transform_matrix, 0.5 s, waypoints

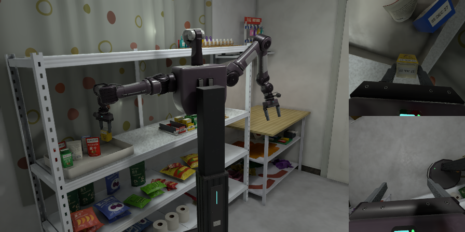R 72 -590 127, -29 -10 -95, -20 98 -4, 110. L 357 537 125, 16 0 -99, 71 69 12, 55. Base. Camera -1350 653 633, 91 -32 -26, -34 -94 -5
right matrix: -0.937 -0.201 -0.285 0.072 -0.181 0.979 -0.096 -0.590 0.298 -0.038 -0.954 0.127; gripper: 0.110
left matrix: -0.681 0.714 0.162 0.357 0.724 0.690 0.005 0.537 -0.109 0.121 -0.987 0.125; gripper: 0.055
base: 0.000 0.000 0.000

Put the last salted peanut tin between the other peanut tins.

right matrix: -0.937 -0.201 -0.285 0.072 -0.181 0.979 -0.095 -0.590 0.298 -0.037 -0.954 0.127
left matrix: -0.673 0.617 0.408 0.356 0.673 0.740 -0.009 0.500 -0.308 0.268 -0.913 0.185; gripper: 0.050
